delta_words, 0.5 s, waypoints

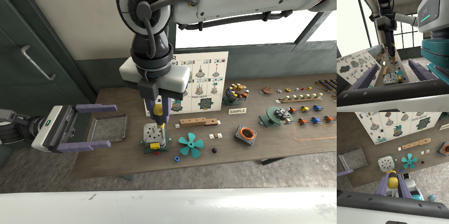R -25 298 200, 1 100 1, 95 -1 -32, 28. L -179 315 184, 99 5 10, 10 0 -100, 112. Base. Head -1 54. Camera 1353, 0 81 59, 100 0 0

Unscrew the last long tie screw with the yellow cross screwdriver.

R left 1 down 3 tipnear 1 ccw 67 close 28 L right 0 tipaway 0 B500500500
